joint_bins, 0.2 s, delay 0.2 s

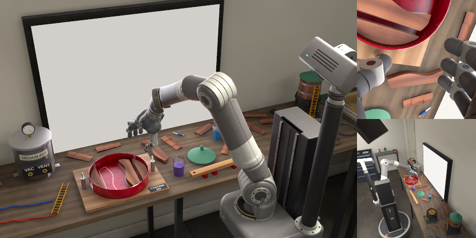R joints 21 21 -54 112 26 40 -33, 311 -537 190, 21 -38 -90, 26 -87 42, 69, tips 0 -47 176, 30 45 178, 0 45 178, -30 45 178. Torso joints 680. Base. Camera 776 955 1226, -34 -79 -51, -92 39 1

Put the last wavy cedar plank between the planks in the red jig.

139 125 135 129 123 127 98 117 128 128 128 128 128 128 128 128 128 128 128 128 128 128 128 128
